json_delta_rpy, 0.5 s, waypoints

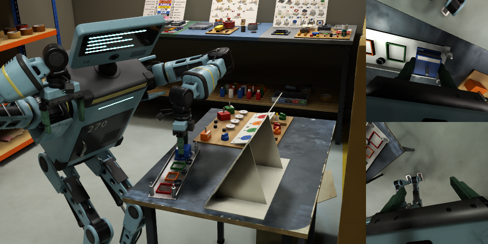R 342 -323 278, 0 0 -100, 0 -100 0, 110. L 406 130 44, 0 0 -100, -47 88 0, 55. Base. Camera 1480 -999 776, -64 67 -37, 74 67 -4

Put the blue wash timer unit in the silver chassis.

{"right": {"position": {"x": -0.1, "y": -0.1, "z": 0.0}}, "left": {"position": {"x": -0.4, "y": 0.2, "z": -11.2}, "grip": 0.41}, "base": {"forward": 0.0, "left": -0.1, "turn_left": 0.0}}
